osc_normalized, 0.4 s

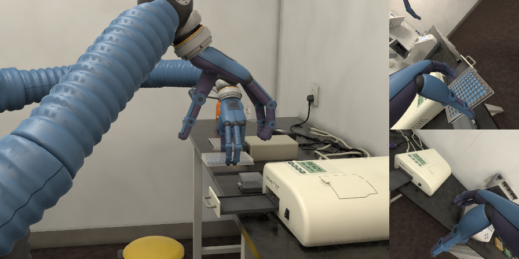R 669 -405 282, 0 0 -100, 100 0 0, 116, tips 15 -27 139, 23 111 142, 6 111 142, -11 111 137. L 769 -3 117, 0 -2 -100, -2 100 -2, 81, tips 15 15 142, 24 -81 142, 7 -81 142, -9 -34 61. Camera 507 -1164 473, 14 96 -23, 99 -15 0

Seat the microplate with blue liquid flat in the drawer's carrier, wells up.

[0.001, -0.001, -0.001, 0.000, 0.000, 0.000, -1.00, 0.000, 0.000, 0.000, 0.000, 0.000, 0.000, 0.000, 0.000, 0.000, 0.000, 0.000, 0.000, 0.007, -0.495, -0.050, 0.011, 0.003, 0.019, -0.14, 0.000, 0.000, 0.000, 0.000, 0.000, 0.000, 0.000, 0.000, 0.000, 0.000, 0.000, 0.000]
